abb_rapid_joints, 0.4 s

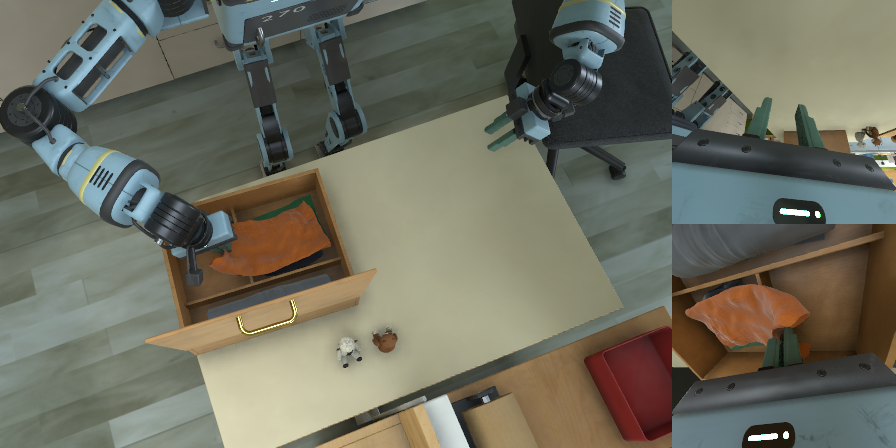R joints 99 63 -75 103 93 -82 41, 495 -314 890, 1 25 -97, -4 -97 -25, 2. L joints 120 69 -109 104 121 -62 91, 452 293 878, -8 -55 -83, 94 -32 12, 34. Torso joints 404. Base. Camera 902 -242 2017, -31 13 -94, 35 94 1
T_ROB_R: MoveAbsJ [99.2,62.7,-74.8,102.7,93.1,-81.9,40.8], vmax, fine, tool0;
T_ROB_R: g_MoveTo 2.5;
T_ROB_L: MoveAbsJ [120.0,69.2,-108.6,104.1,121.2,-62.2,91.5], vmax, fine, tool0;
T_ROB_L: g_MoveTo 33.9;
Set_torso [404.1];
Set_base [0.0,0.0,0.0];

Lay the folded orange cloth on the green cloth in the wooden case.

T_ROB_R: MoveAbsJ [103.8,57.2,-75.7,105.2,89.1,-89.7,48.3], vmax, fine, tool0;
T_ROB_R: g_MoveTo 0.0;
Set_base [0.1,0.0,0.0];
